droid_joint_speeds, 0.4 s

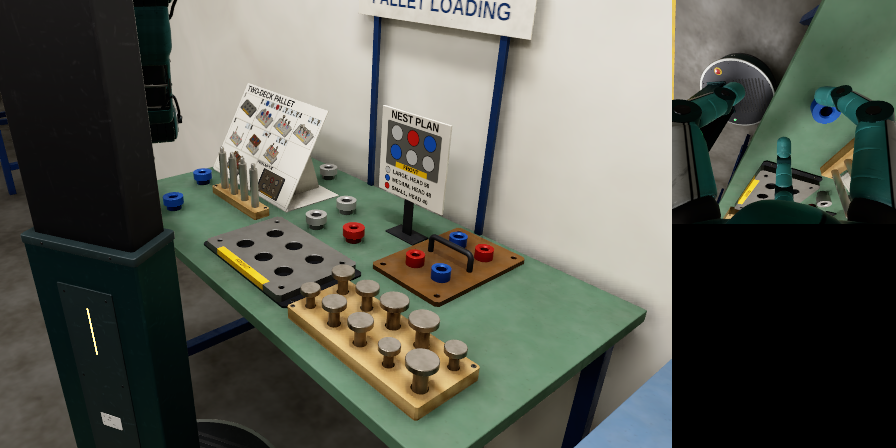R joints -39 22 82 42 -112 87, 349 309 950, 0 0 -100, 83 -56 0, 79, tips 0 -54 153, 39 23 153, -39 23 153. Torso joints 816. Base. Camera -803 -680 1511, 84 30 -45, 35 -94 1

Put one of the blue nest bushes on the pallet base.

[0.43, 0.01, -0.25, -0.04, 0.30, -0.02, 0.60, 0.000, 0.022, -0.002, -0.022, -0.014, -0.005, 0.022, -0.014, -0.005, 0.000, 0.000, 0.000, 0.000]
